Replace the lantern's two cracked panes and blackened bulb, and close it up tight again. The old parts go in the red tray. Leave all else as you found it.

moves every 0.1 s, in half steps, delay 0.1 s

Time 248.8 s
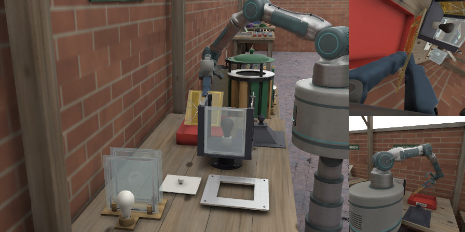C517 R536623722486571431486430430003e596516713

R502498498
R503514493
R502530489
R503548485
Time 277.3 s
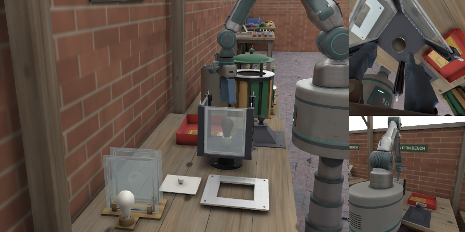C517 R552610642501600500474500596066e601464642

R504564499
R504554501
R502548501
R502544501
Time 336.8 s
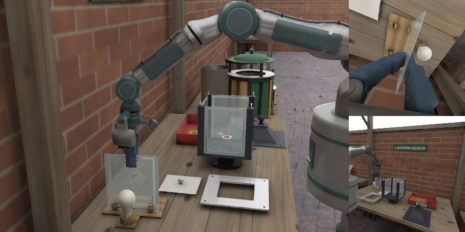C517 R464634534500600499486499401003e545518535

hold
hold
hold
hold
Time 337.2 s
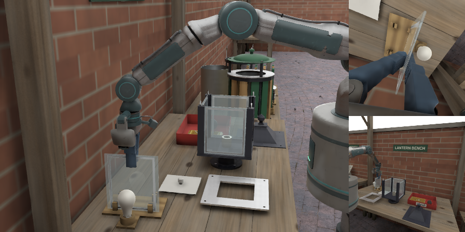C517 R464634534500600499486499401003e545518535

hold
hold
hold
R504478501
R504458501
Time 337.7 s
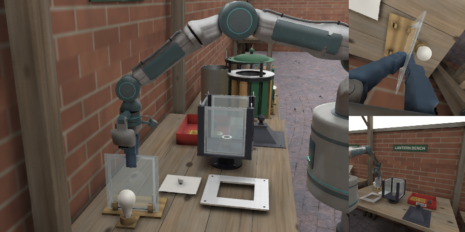C517 R464634534500600500486500401003e545518535

R502438500
R504430501
R509414505500498500500
R518402509500496500500
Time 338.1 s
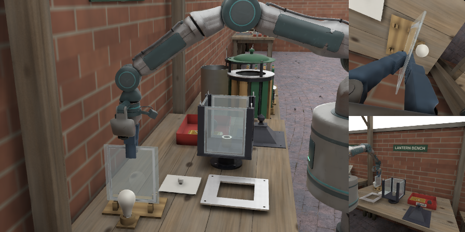C517 R464622534500600500486500401003e548509535

R535392519500490500500
R550388529500486500500
R565390541500480502500
R572398548500476500500
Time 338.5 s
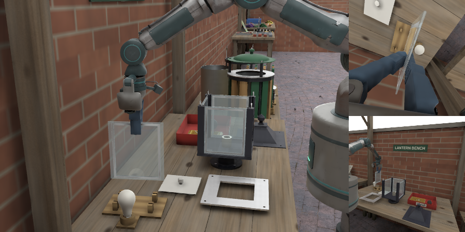C517 R471601538499600500493500400003e559489537

R579406552502472500500
R580412556502470500500
R585418560500470500500
R586420563500470500500
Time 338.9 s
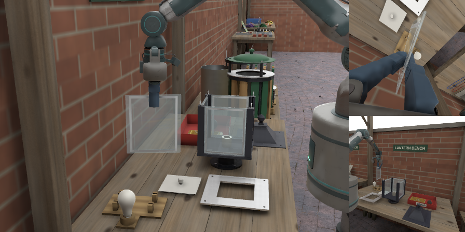C517 R486583549498600500513500401003e574472542

R587424566500470500500
R588426567502468500500
R589430569500468500500
R590432571500468500500
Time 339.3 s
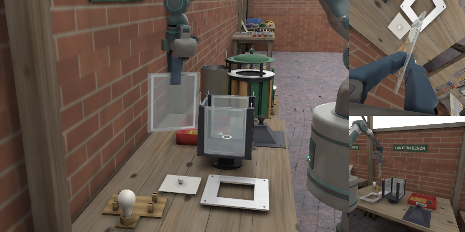C517 R501570560497600499531500405003e587462545

R589434574500468500500
R589436574500466500500
R590440574500466500500
R589442577502466501500
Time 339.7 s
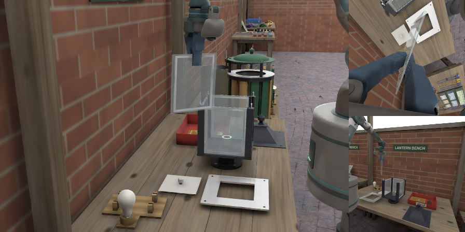C517 R521555576496600497555500416003e607452548

R591446580503464499500
R592448580501464498500
R591454581500464500500
R591456584500464500500
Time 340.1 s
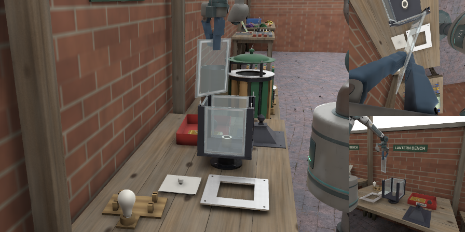C517 R539545592496600496574500432003e620449549

R593462586500464500500
R594468587502462499500
R593478589502462499500
R593490590502462499500
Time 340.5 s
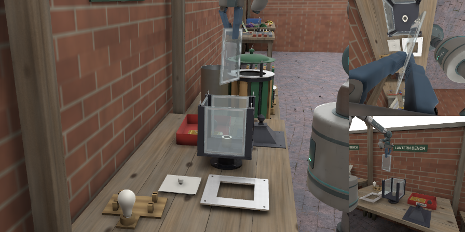C517 R557538609497600494589500454003e626448551

R592510589500466500500
R586530584499472498500
R569554567501480497500
R549572548501486498500
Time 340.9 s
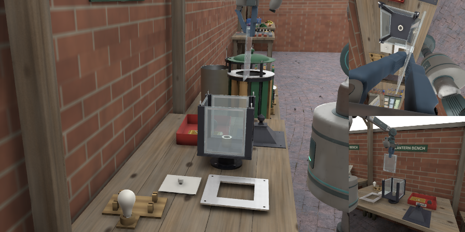C517 R574542627498600492597500474003e627449558

R527572524
R510560508
R502546500
R502534498
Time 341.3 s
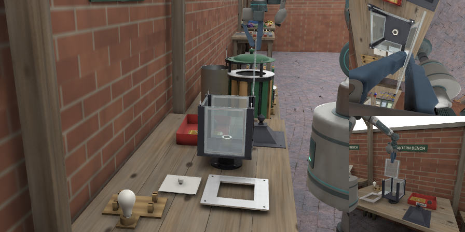C517 R578556632499600493598500478003e625451563

R502518498
R502504498
hold
hold
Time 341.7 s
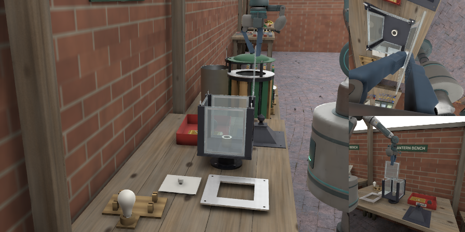C517 R578560632499600493598500478003e624451564

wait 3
R501496494
R500496492
hold
hold
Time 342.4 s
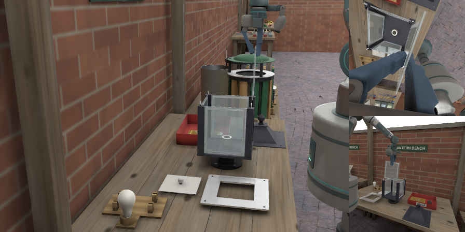C517 R578560631499600493598500478003e624451564

hold
R502498498
R499502496
R499506494
R499508494
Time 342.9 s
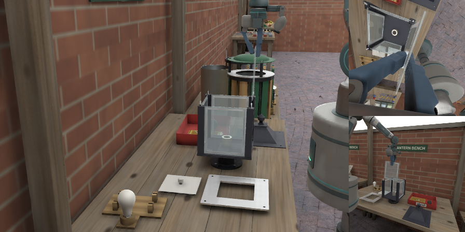C517 R578560631499600493598500478003e624451564

R499508494
R499508494500500502500
R499506494
R501506496
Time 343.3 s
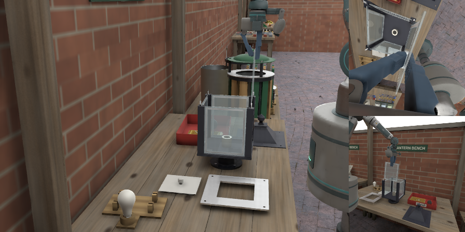C517 R577563630498600493598500478003e624452565

R501508496
R502508498
R502506498
R502504502
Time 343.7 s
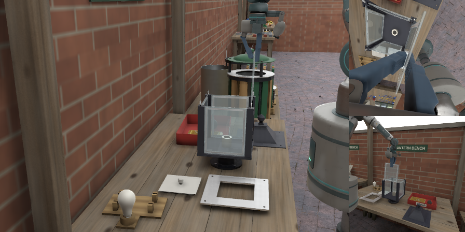C517 R577565630498600493598500478003e623452566

R503504503
R503502503
R502502500502500502500
R501502496504498501500
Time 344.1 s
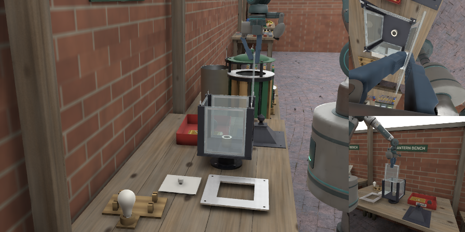C517 R578566631498600493598500478003e623452567

R501504494
R499506494504500499500
R499506494504500499500
R500506492506500501500
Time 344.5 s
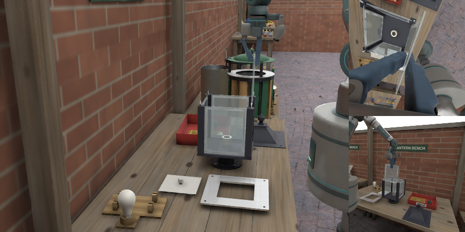C517 R577568630499600495598500478003e622452566

R500506492
R500506492506500501500
R499506494
R498506492504500499500
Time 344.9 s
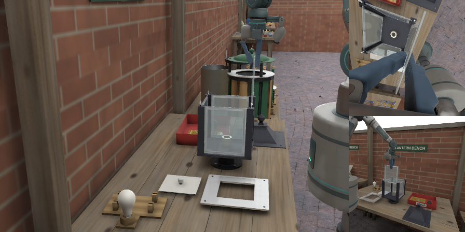C517 R577570629499600498598500478003e622452565

R500504492
hold
hold
R502496498
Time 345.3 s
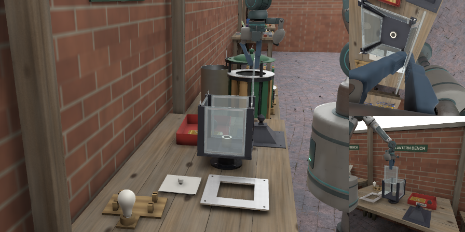C517 R577571629500600499598500478003e622452565

hold
R502498498
R501512496
R501532496
R501560496
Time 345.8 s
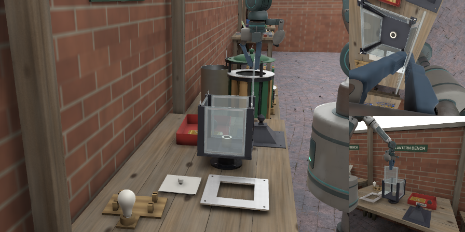C517 R577573629500600499598500478003e622452565

R501580496
R501594496
R501596496502500500500
R502596498
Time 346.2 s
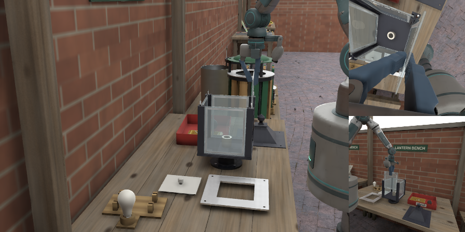C517 R577593628500600499598500478003e615458576

R502594498
R502582498
R501564496
R501540496
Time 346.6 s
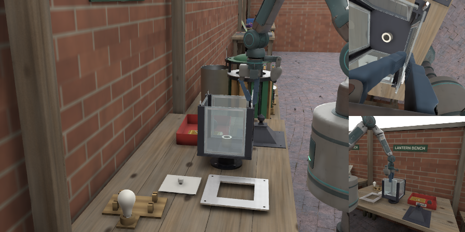C517 R577610628500600500598500478003e608466585

R501524496
R501516496
R501514496
R501510496
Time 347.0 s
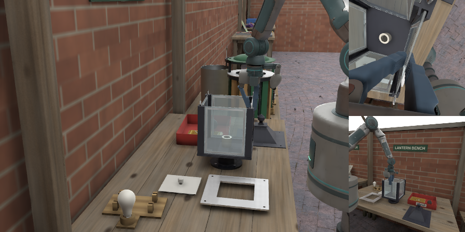C517 R577615628500600500598500478003e606468588

hold
hold
R502496498500500500500
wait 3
R501498498500500500512
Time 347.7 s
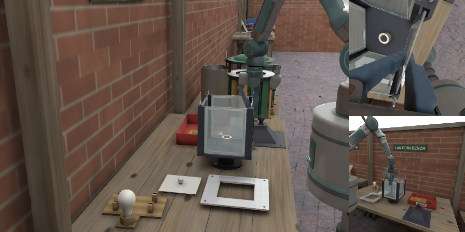C517 R577615628500600499598500478003e606469589

hold
hold
hold
hold
hold
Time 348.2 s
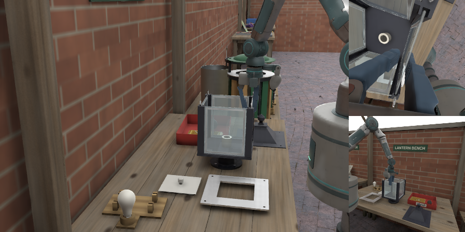C517 R577616628500600499598500478018e606469589

hold
R505498497
R509500494502498501500
R509500494
hold
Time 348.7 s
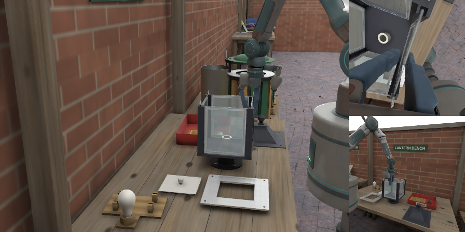C517 R578616628499600500598501479018e606469589

hold
hold
R502478498
R502454498500500500540
R502426498500500500540
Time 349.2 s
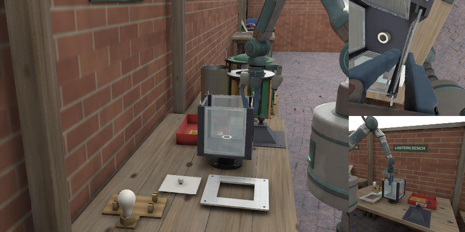C517 R578612628499600500598501479018e608467586

R501410496500500500540
R497406495500500500540
R491416488500500500524
R474446473500498498500
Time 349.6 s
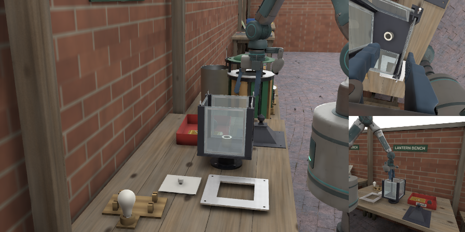C517 R578595627499600500598501479066e614458576

R455476455500496498500
R435504434498494500500
R422520420498492500500
R417530412500490500500
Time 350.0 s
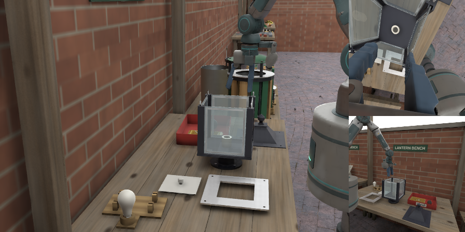C517 R566594616500600500598500483066e609458570

R414534410500488502500
R415536411498488502500
R417534411498488502500
R415534409498488502500
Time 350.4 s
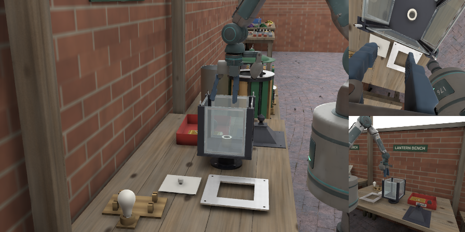C517 R549601598501600500600499491066e597461566

R413532410500488502500
R413530410500488502500
R413530411498488502500
R413530411498488502500
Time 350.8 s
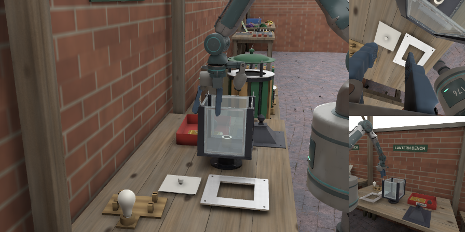C517 R531608580501600501600499499066e585467559

R413530411498488502500
R413528411498488502500
R412526411498488502500
R412526412500488502500
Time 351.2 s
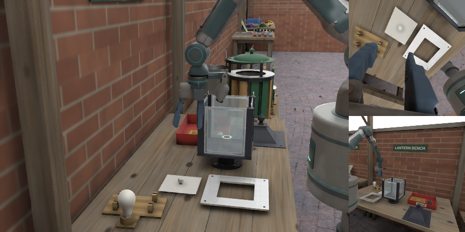C517 R513614563501600500600499508066e572475550

R412526412500488502500
R414526414498488502500
R413526416498488502500
R412528416498488502500
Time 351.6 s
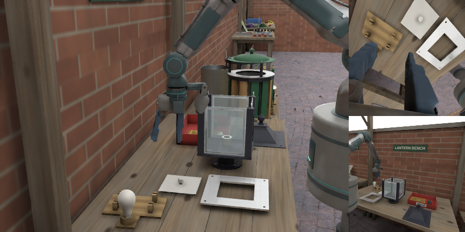C517 R496619545501600500599499516066e561486541

R414530414500488502500
R415532416500490502500
R416536418500490502500
R426544428498492502500
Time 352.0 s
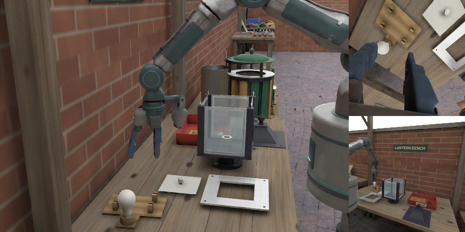C517 R478626527501600501597499523066e552501531

R438550442
R461548466
R482538483499498504500
R497520497
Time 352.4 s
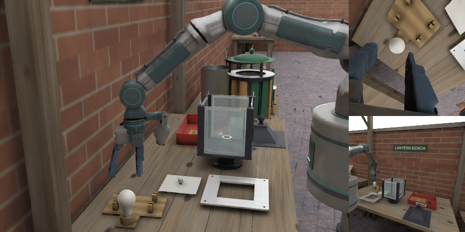C517 R469636519501600500597499526066e546516526

R500504500
hold
hold
hold
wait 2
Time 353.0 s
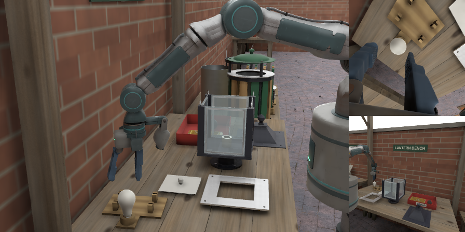C517 R468637518500600500596500526066e546517526

R505496505
hold
hold
hold
R501512502
